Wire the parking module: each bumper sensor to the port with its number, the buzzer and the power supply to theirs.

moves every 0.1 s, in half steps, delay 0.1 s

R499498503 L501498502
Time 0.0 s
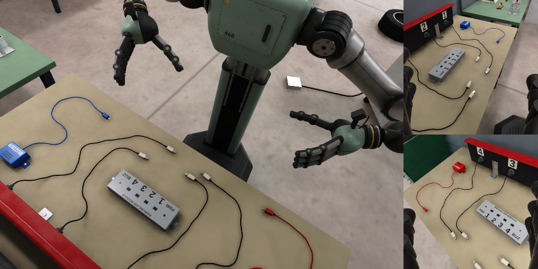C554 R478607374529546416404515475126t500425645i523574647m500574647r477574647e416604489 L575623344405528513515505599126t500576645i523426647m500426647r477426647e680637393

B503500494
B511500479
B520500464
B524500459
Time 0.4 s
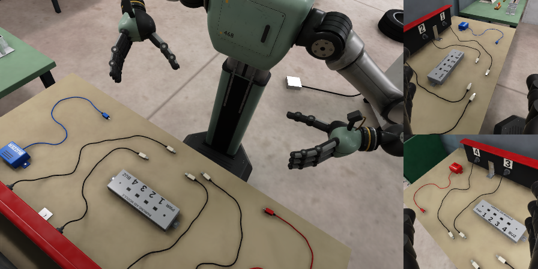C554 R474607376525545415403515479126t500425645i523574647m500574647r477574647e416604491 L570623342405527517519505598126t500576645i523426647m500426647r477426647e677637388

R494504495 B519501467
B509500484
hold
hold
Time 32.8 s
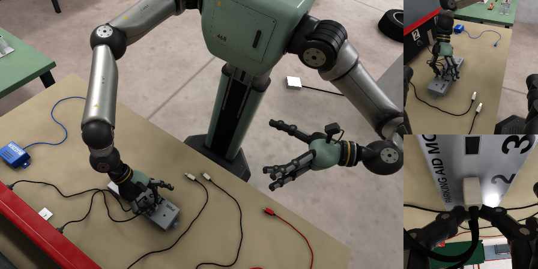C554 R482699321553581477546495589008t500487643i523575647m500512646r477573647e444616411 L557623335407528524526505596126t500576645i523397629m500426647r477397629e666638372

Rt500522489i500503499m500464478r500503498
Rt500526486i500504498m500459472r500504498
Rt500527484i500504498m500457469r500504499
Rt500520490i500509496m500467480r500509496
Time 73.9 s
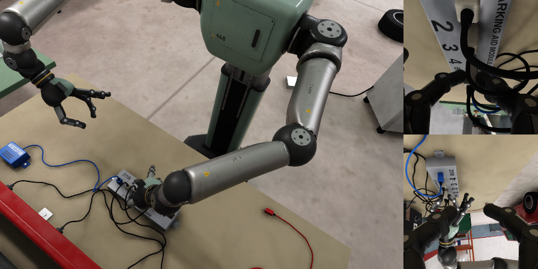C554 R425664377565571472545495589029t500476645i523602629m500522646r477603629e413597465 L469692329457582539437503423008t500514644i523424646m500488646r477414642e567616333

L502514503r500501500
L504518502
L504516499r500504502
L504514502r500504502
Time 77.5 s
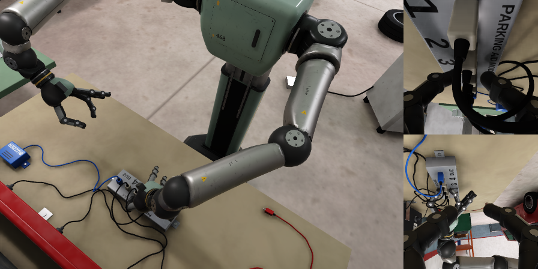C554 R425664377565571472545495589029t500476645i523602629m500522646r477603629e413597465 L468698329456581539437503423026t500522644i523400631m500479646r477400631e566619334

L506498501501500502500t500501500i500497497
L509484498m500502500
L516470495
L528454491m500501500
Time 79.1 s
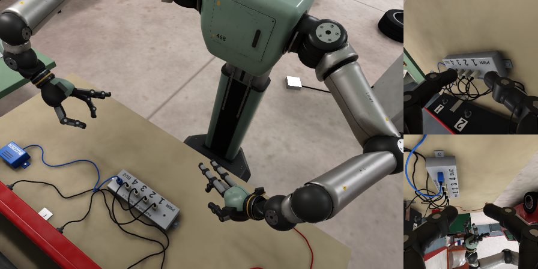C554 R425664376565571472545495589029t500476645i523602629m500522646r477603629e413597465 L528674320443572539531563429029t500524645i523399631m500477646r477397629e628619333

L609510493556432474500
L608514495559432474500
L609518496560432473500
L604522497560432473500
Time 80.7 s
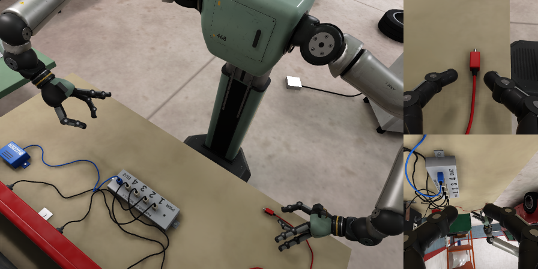C554 R426664376564571472545495589029t500476645i523602629m500522646r477603629e413597464 L592703317425557533546511588029t500524645i523399631m500477646r477397629e664613357

hold
L500498503500500500500
L493500508
L484504512
L480508516
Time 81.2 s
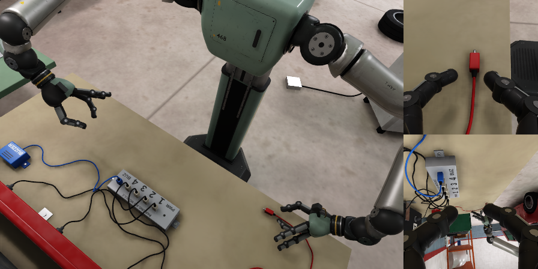C554 R426664376564571472545495589029t500476645i523602629m500522646r477603629e413597464 L591703318425557533547511588029t500524645i523399631m500477646r477397629e664614357

L480512516
L481516515
L483516511
L489516509e493506498
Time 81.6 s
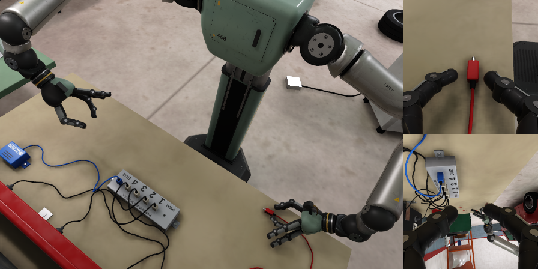C554 R426664376564571472545495589029t500476645i523602629m500522646r477603629e413597464 L586706321425557533547511588029t500524645i523399631m500477646r477397629e664615357

L495512507
L498506504
hold
hold
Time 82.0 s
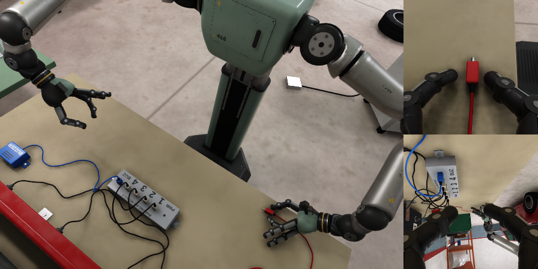C554 R426664376564571472545495589029t500476645i523602629m500522646r477603629e413597464 L585709321425557533547511588029t500524645i523399631m500477646r477397629e663616356

L498500504t500499500i500498498m500501500
L495500504t500496500m500505500
hold
Lt500496500m500505500
Lt500496500m500505500
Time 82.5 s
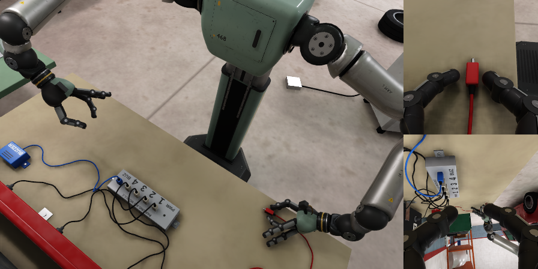C554 R426664376564571472545495589029t500476645i523602629m500522646r477603629e413597464 L585709322425557533546511588023t500522645i523400632m500481647r477397629e663616356

Lt500496500m500505500
Lt500496500m500505500
Lt500496500m500505500
Lt500496500m500505500
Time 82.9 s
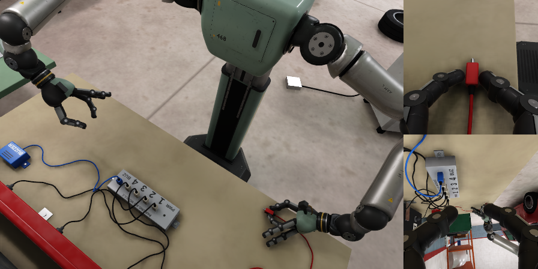C554 R426664376564571472545495589029t500476645i523602629m500522646r477603629e413597464 L584709322425557533546511588014t500518645i523400632m500486647r477397629e663616356

Lt500493498i500498498m500512495
Lt500477488i500501500m500535478r500503503
Lt500471483i500504503m500542468r500507506
Lt500476487i500507505m500535477r500508506
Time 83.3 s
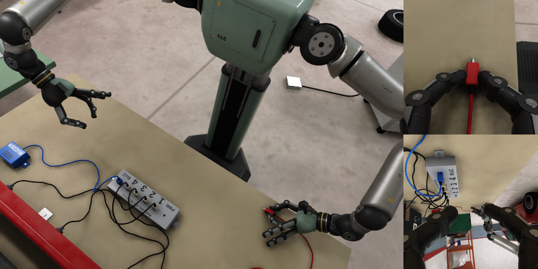C554 R426664376564571472545495589029t500476645i523602629m500522646r477603629e413597464 L584709322425557533546511588009t500516645i523401633m500489646r477398630e663616356

Lt500481492i500506504m500529484r500507506
Lr500506505
Li500499500r500507504
L500496503
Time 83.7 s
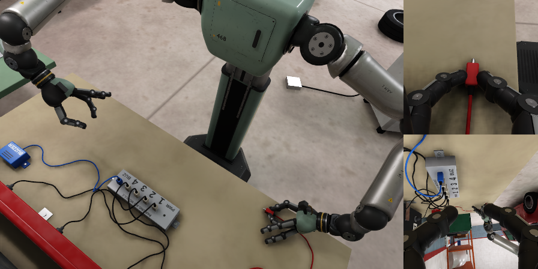C554 R426664376564571472545495589029t500476645i523602629m500522646r477603629e413597464 L584709322425557533546511588009t500515644i523414642m500489646r477406637e663616356

L500482503t500479490m500532481r500502502
L495466504t500475486i500499499m500537475
L486448501490508503500i500502501m500537476
L473436501477520506500t500481491i500504502m500530483r500501500
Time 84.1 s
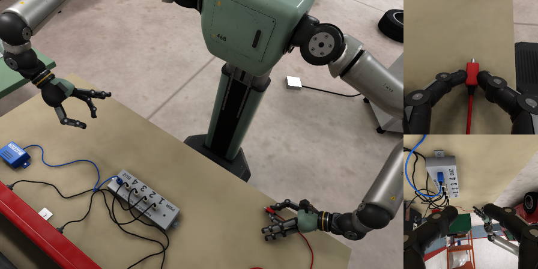C554 R426664376564571472545495589029t500476645i523602629m500522646r477603629e413597464 L584705322425557533546511588008t500515644i523411640m500489646r477413641e664614357

L458430498460536511500i500504502r500502501
L439430497448548518500i500504502m500530483r500503502
L425434495440558521500i500504502r500504502
L418442496438562521500
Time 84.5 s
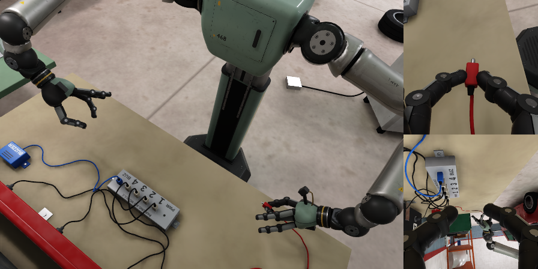C554 R426664376564571472545495589029t500476645i523602629m500522646r477603629e413597464 L575691321428560534563537568008t500515644i523416642m500489646r477414641e664610356

L415452495437564524500t500477489i500503501m500535478r500501501
L412458495437566524500t500473485i500503501m500540472r500502501
L411464493437568524500t500470482i500503501m500544466r500501500
L411470493438568525500t500466479m500548460r500498499e424514445
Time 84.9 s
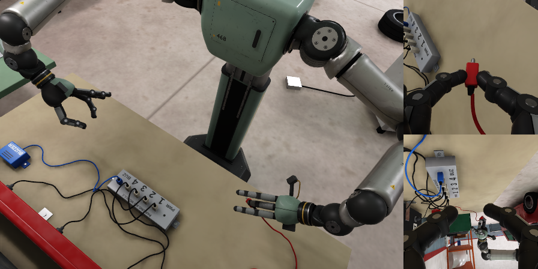C554 R426664376564571472545495589029t500476645i523602629m500522646r477603629e413597464 L557681320435566537573568508008t500515644i523420644m500489646r477416643e655616348

L409476495441570526500t500464475m500551454r500500499
L408480493443570524500t500462474m500552451r500501500
L408488496444570526500t500463474r500500499e408492450
L407490494445572527500r500503501e406476454
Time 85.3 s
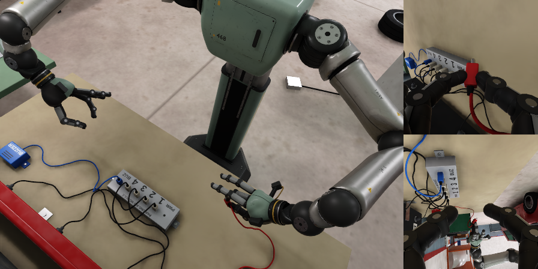C554 R426664376564571472545495589029t500476645i523602629m500522646r477603629e413597464 L538676318442572539547568444007t500514643i523422645m500489646r477418643e638618337

L408494493447574526500
L409502495448574525500r500504502
L407510494450574527500
L409518495453574527500
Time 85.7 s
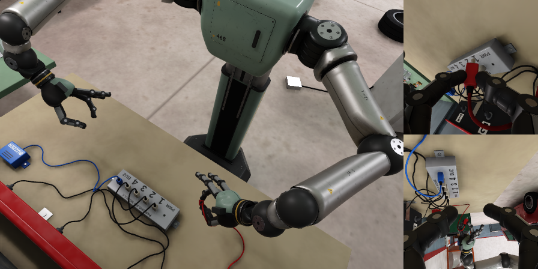C554 R426664376564571472545495589029t500476645i523602629m500522646r477603629e413597464 L517675316450577539493542410007t500514643i523422645m500489646r477421644e617614328

L417528494457570523500
L425538495463560521500
L445548497475538514500
L463554498489516506500
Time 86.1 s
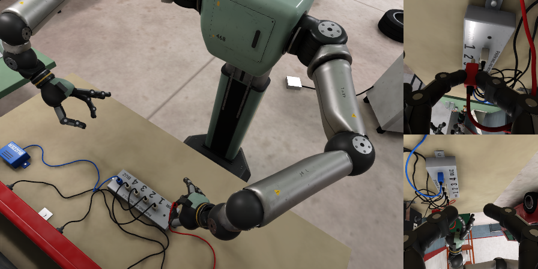C554 R425664376565571472545495589029t500476645i523602629m500522646r477603629e413597465 L498682314456581539443508418007t500514643i523422645m500489646r477422645e593611326

L482548499497504502500
L493536501t500465476i500501501m500551454r500501500
L501520502t500469481i500504502m500547463r500504502
Lt500474486i500507503m500541471r500507503
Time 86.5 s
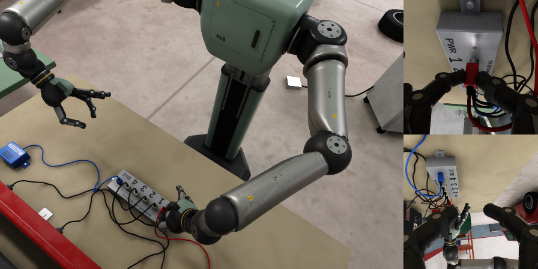C554 R425664377565571472545495589029t500476645i523602629m500522646r477603629e413597465 L493692314457582539436503423007t500514643i523422645m500489646r477422645e585614328

Lt500479490i500505502m500535479
Lt500482492m500530483r500502500
L504498502i500498499r500498499
Li500497499r500496498
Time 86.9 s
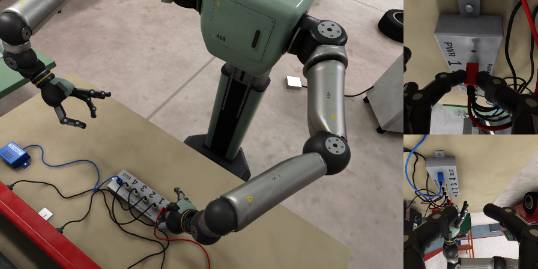C554 R425664377565571472545495589029t500476645i523602629m500522646r477603629e413597465 L492693314457582538437503423008t500515644i523427647m500489646r477428648e585615328

L504498502
L505498503i500497499r500497499
hold
L504498502
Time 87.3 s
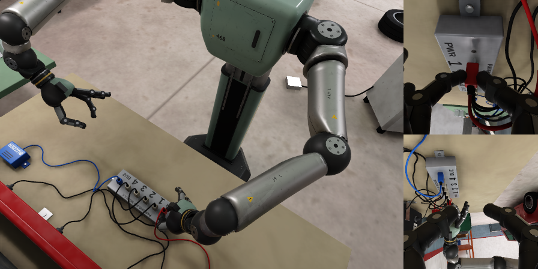C554 R425664377565571472545495589029t500476645i523602629m500522646r477603629e413597465 L493693314457582538437503423008t500515644i523424646m500489646r477425646e585615328

hold
hold
L501504502502500499500
L503510500503500498500
L503516500
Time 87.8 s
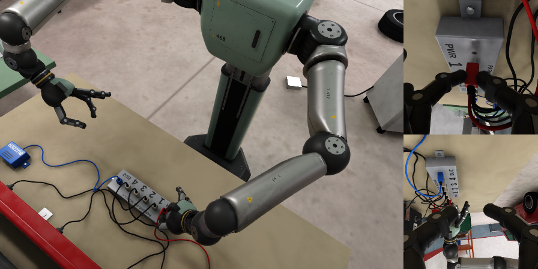C554 R425664377565571472545495589029t500476645i523602629m500522646r477603629e413597465 L493694314457582539437504423008t500515644i523423646m500489646r477423645e585615328

L503518500
L502516503
L505514503
Lt500477489i500499499m500535478r500499500
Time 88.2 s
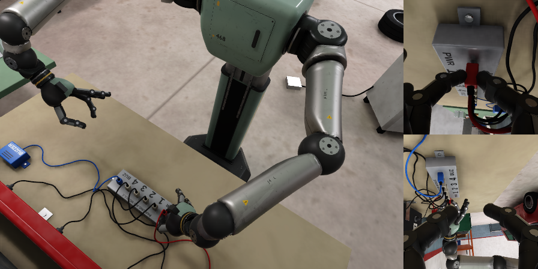C554 R425664377565571472545495589029t500476645i523602629m500522646r477603629e413597465 L493697314458581540437505423008t500515644i523423646m500489646r477423645e583616328

Lt500473485m500540472
L502508503t500470482m500544466
Lt500467479m500548460
Lt500463474m500552451
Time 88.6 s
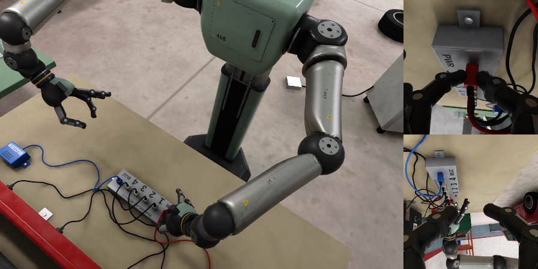C554 R425664377565571472545495589029t500476645i523602629m500522646r477603629e413597464 L493697314457581539437504423008t500514643i523422645m500489646r477422645e583617328

L502514503
L502520503
L504524505
L502522503
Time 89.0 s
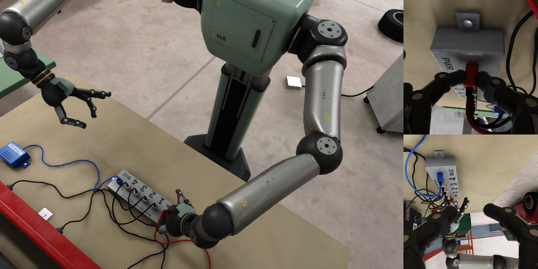C554 R426664377565571472545495589029t500476645i523602629m500522646r477603629e413597464 L493698314457581540437504423007t500513643i523422645m500488646r477422645e582617329

L504522505
hold
hold
L505516503
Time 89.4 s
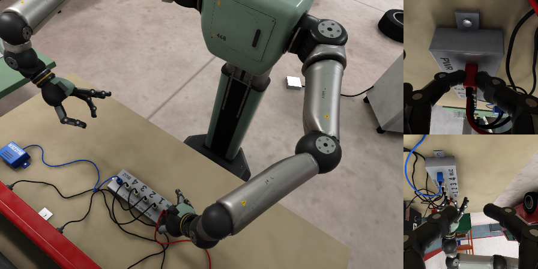C554 R426664377565571472545495589029t500476645i523602629m500522646r477603629e413597464 L492698314457581540437504423007t500513642i523422645m500488646r477422645e581617329

L505510503
L505506503
L505500503
L507498502
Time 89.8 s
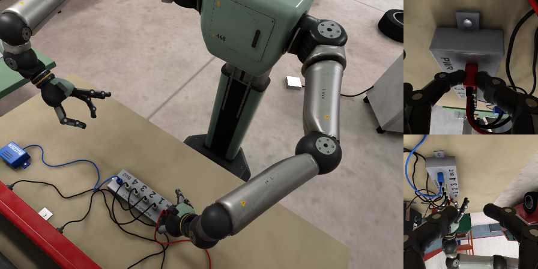C554 R425665377565571472545495589029t500476645i523602629m500522646r477603629e413597464 L492698314458581540437505423007t500513642i523422645m500488646r477422645e581617329

L507496502
hold
hold
Lt500469480i500498499m500548459r500498499
L504496502501500502500t500492495i500489494m500523486r500488493
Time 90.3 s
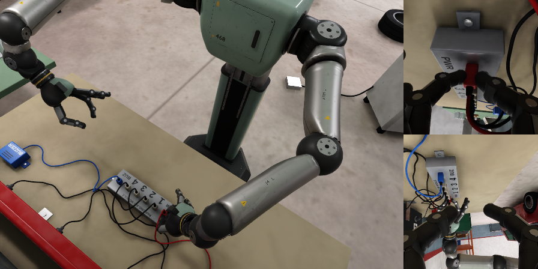C554 R425664377565571472545495589029t500476645i523602629m500522646r477603629e413597465 L493698314458582540437505423007t500513643i523422645m500488646r477422645e582617329

Lt500522502i500482489m500482500r500486492
Lt500533502i500483489m500466501r500482488
L504498502501500502500t500535501i500487491m500460501r500487491
L504498502t500521500m500476500r500489492
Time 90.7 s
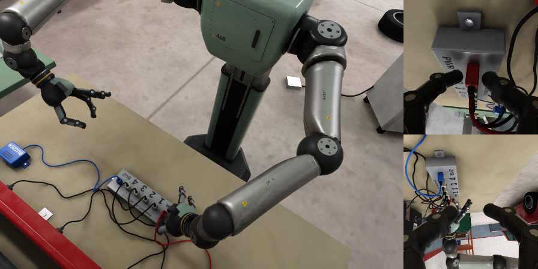C554 R425664377565571472545495589029t500476645i523602629m500522646r477603629e413597465 L493698314457581540437505423034t500528645i523407636m500476646r477408637e582617329

L503498500501500502500t500512499i500495497m500492499
L503496500i500496497m500501500
L506488501501500502500t500501500
L510476497t500498500m500501500
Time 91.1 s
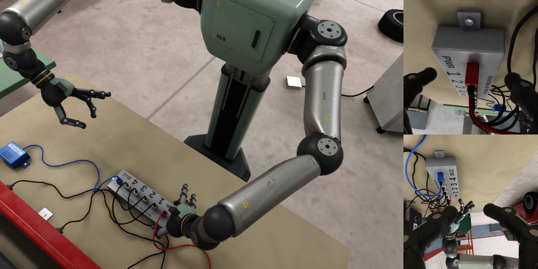C554 R425664377565571472545495589029t500476645i523602629m500522646r477603629e413597465 L493698314457580541437505423078t500550644i523398630m500453646r477398630e582617329

L515460493502500503500
L518448491
L527436489502500503500
L536424487504500505500
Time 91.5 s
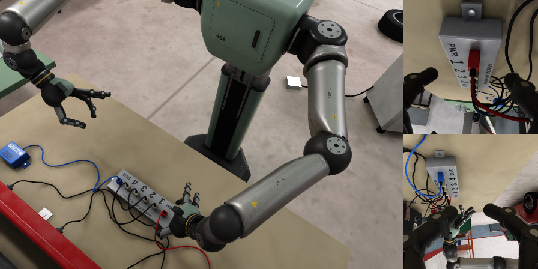C554 R425664377565571472545495589029t500476645i523602629m500522646r477603629e413597465 L495690312456579542437505423076t500548644i523397629m500454647r477398630e586614327

L549420487505500506500
L558420490505500506500e552454492
L572430495507500505500e563454496
L580442501507502505500e567460501
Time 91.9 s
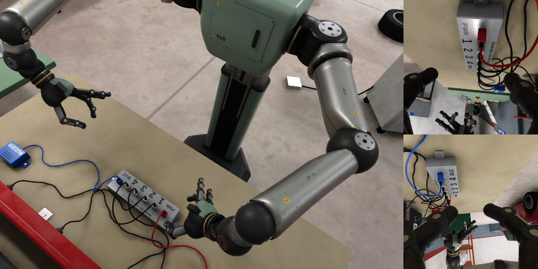C554 R425664377565571472545495589029t500476645i523602629m500522646r477603629e413597465 L505674309452576544437505423076t500548644i523397629m500454647r477398630e597606326

L583462506507502505500e569476504
L580476508507500505500e567488508
L564492511505500503500
L545496508502500503500
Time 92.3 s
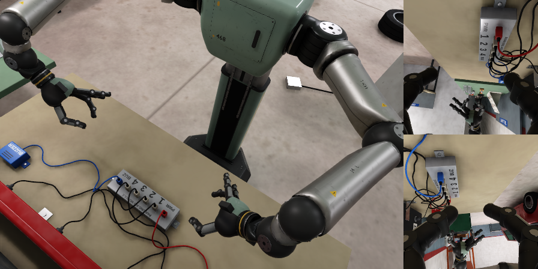C554 R425664377565571472545495589029t500476645i523602629m500522646r477603629e413597465 L522665309450573547436506423076t500548644i523397629m500454647r477398629e614600327

L523500507
L508500504
hold
hold
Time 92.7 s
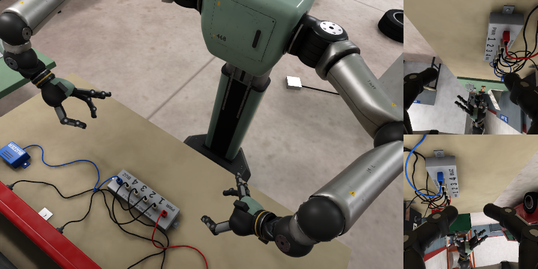C554 R426664376564571472545495589029t500476645i523602629m500522646r477603629e413597464 L528664310449571548436506423076t500548644i523397629m500454647r477398629e620601328

hold
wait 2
L500498503
hold
hold
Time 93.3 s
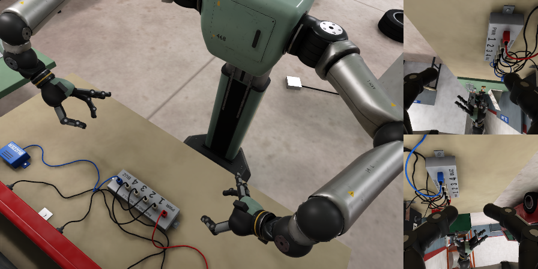C554 R426664376565571472545495589029t500476645i523602629m500522646r477603629e413597465 L527664310449571548436506423076t500548644i523397629m500454647r477398629e620601328

hold
hold
hold
hold
